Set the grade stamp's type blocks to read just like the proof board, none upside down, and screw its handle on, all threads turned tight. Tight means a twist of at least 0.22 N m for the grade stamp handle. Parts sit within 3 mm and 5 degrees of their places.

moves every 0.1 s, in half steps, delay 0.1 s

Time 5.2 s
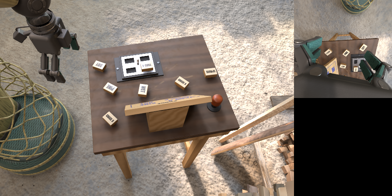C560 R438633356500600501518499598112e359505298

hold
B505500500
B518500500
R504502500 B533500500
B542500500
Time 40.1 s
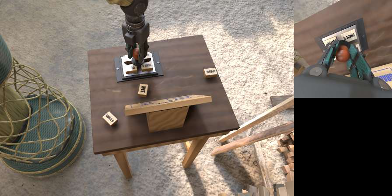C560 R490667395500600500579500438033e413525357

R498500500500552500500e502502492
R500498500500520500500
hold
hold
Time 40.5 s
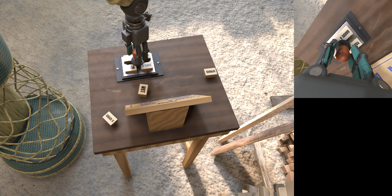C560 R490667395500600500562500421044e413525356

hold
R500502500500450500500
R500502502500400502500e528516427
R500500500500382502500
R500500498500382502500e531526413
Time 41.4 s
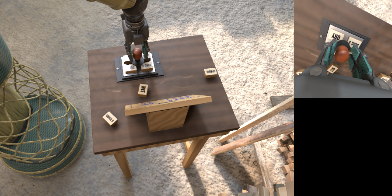C560 R490667395501600500589500546044e424535327

R500500502500382502500
R500500502500384502500e524548437
R500500500500384502500
R498500500500386502500e518548447
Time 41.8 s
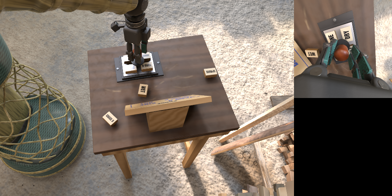C560 R490667395500600500520500598044e429546313

R498500502500388502500
R500500502500392502500e515546458
R500500502500392500500
R498500500500392500500e513542466
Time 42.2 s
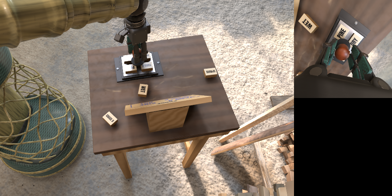C560 R490667395500600500441500580044e432555304

R498500502500392502500
R500500500500394502500e511542472
R500500500500394502500
R500500500500396502500e509540478
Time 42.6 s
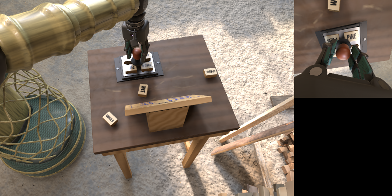C560 R490667395500600500401500512044e435564298

R500500502500396500500
R498502502500396500500e507534482
R500500502500398500500
R500500500500398502500e505532484
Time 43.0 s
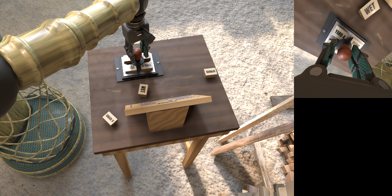C560 R490667395500600500422500438044e436571294

R500498500500398502500
R498500500500396500500e503530484
R500500502500396500500
R500502500500396502500e506530490
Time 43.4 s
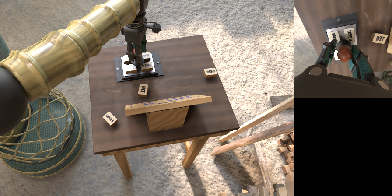C560 R490667395500600500488500401044e437577292

R500500500500398500500e506528492
R500500500500398500500e504526490
R498498500500404500500
R500498500500414500480e502518494
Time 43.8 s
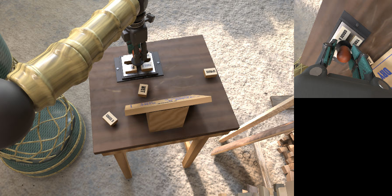C560 R490667395500600500561500420044e438583290

R500500502498444500500
R500502502500478500500
hold
hold
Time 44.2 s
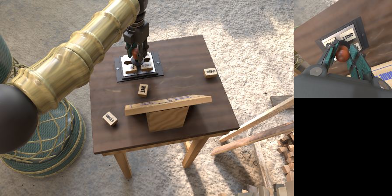C560 R490667395500600500584500445034e438584289

hold
R498500502500544500500e500494504
R498500502500588500500
R498500502500604500500e498480508
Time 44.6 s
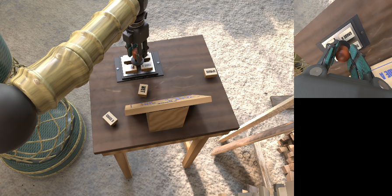C560 R490667395500600500562500422033e438582290

R498500502500604500500
R498502504502604500500e496478508
R496502504500604498500e496478508
R496502506500604498500
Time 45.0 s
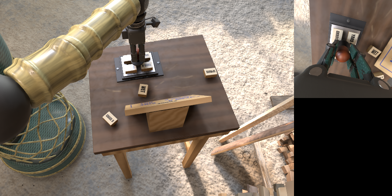C560 R490667394500600499490500401033e437577292

R496502506502606500500e496472514
R496502506502606500500e496476512
R496502508502604498500
R498502508502604498500e494472514
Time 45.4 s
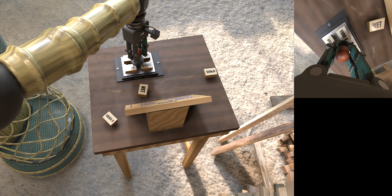C560 R490667394500600499422499437033e436570295

R498502510502604498500e494474514
R500504508504606498500e493470516
R502504508502606498500e493468518
R502504508500606498500e493466524
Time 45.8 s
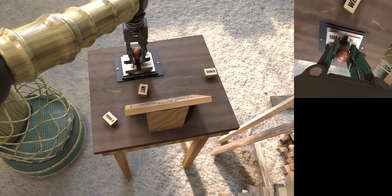C560 R490666394500600500400500510033e434564298

R502506508500608498500e493464528
R502506508502610498500e491464530
R504504508502610498500e489460532
R504504506502610500500e489460536
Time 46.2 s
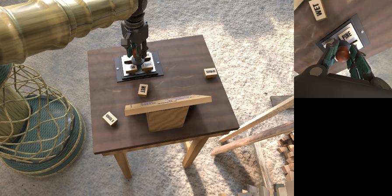C560 R490666394500600500439500579033e432555304

R504504506500610500500e487458538
R504504506500612498500
R504504504500612498500e484456549
R506504504500616498500e482456553
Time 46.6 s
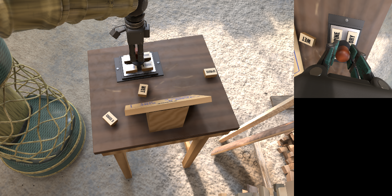C560 R489667395499600501517500599034e429546313

R506504502498618498500e480452561
R504504502498620498500
R504504500496620498500e474454575
R502502500498622498500
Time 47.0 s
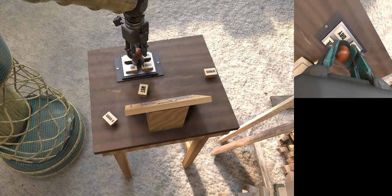C560 R490667395500600500587500549033e424536326

R502502498498620500500e473462579
R502502498498620500500
R500502498498620498500e471468583
R500502498498612498500
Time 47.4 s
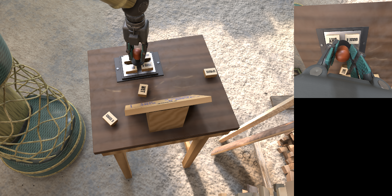C560 R490667395500600500593500462033e418528343

R500502498500596498500
R500502500498568498510e482488551
R500502500498532498500
hold
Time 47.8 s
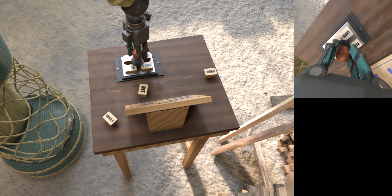C560 R490667395500600500562500421044e414526353

hold
hold
hold
hold
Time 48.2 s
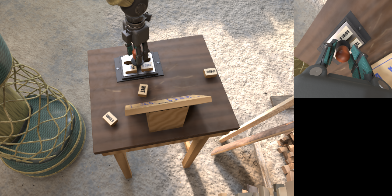C560 R490667395500600500562500422044e414526353

hold
R500498502500450502500
R500500502500400502500e526518431
R500502500500382502500
R498502500500382500500e529530417
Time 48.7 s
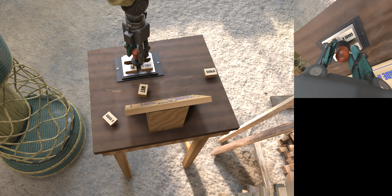C560 R490667395500600500591500459044e418529342

R498498502500382500500
R500498500502382502500e529538419
R500500500500382502500e530544423
R500502500500382502500
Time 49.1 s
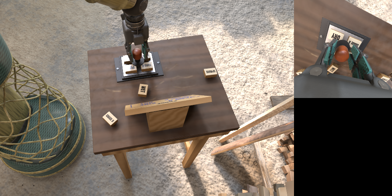C560 R490667395500600500589500546044e425537325

R500502502500386502500e524548437
R500500502500386502500
R498500500500386502500e520548447
R498500500500388500500
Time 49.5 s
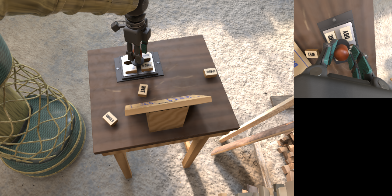C560 R490667395500600500521500598044e429547312

R498500500500390500500e517546455
R500500502500392502500
R500500500500392502500e515546463
R500500500500392500500
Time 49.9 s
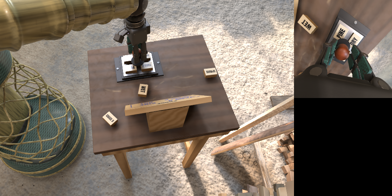C560 R490667395500600500442500582044e433557303

R500500500500394500500e511542472
R498500502500392502500
R500502502500392502500e509538478
R500500500500394500500e509538478
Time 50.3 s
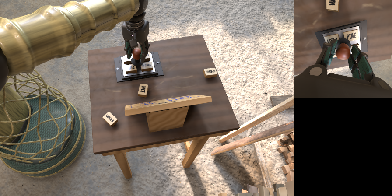C560 R490667395500600500401500514044e435565298

R500500500500396500500
R498500502500398500500e507534484
R500500502500398500500
R500500500500396502500e506532486
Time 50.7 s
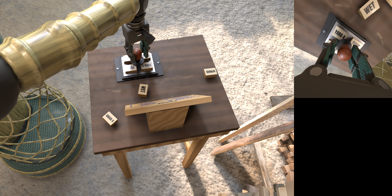C560 R490667395500600500420500440044e436572294

R500498500500396502500e506532486
R498502500500398500500e506530488
R500500502500398500500e504526488
R498500502498398500500
